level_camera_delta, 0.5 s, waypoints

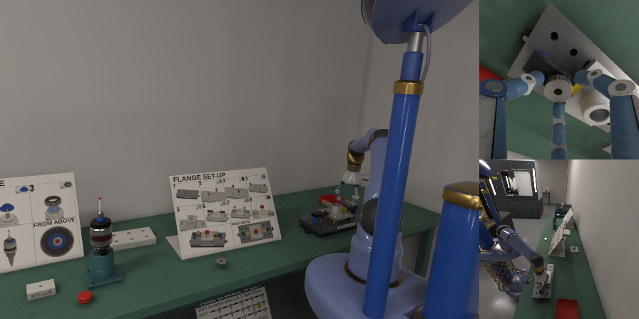R 523 536 1535, -1 100 1, -77 0 -64, 45, tips 0 -30 146, 26 15 146, -26 15 146. Base. Camera 641, 1 23 97, 100 -5 0

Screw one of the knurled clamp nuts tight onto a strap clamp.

R499500501500495500492t500503500i496498500m504498500 B500500500
